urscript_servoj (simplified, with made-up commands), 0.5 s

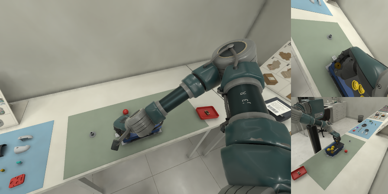R joints 101 39 -130 129 -150 50 -91, 429 -32 65, 0 -1 -100, 87 50 0, 21, tips 15 29 124, 24 65 125, 7 64 126, -10 40 66, -22 39 59. Torso joints 691. Base. Head -20 46. Camera 129 -32 611, 65 -24 -72, -34 -94 0
servoj([1.7632, 0.6755, -2.2694, 2.2586, -2.6173, 0.8715, -1.5923])
rq_move(200)
set_thumb([0.015, 0.029, 0.124])
set_index([0.024, 0.065, 0.125])
set_middle([0.007, 0.064, 0.126])
set_ring([-0.010, 0.040, 0.066])
set_little([-0.022, 0.039, 0.059])
set_torso([0.691])
set_base([0.000, 0.000, 0.0000])
set_head([-0.3514, 0.7990])

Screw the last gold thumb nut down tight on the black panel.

servoj([1.7604, 0.6819, -2.2697, 2.2557, -2.6233, 0.8610, -1.5997])
rq_move(251)
set_thumb([0.018, 0.053, 0.116])
set_index([0.022, 0.053, 0.122])
set_middle([0.005, 0.052, 0.120])
set_ring([-0.010, 0.040, 0.063])
set_little([-0.021, 0.039, 0.057])
set_base([0.000, 0.000, -0.0001])
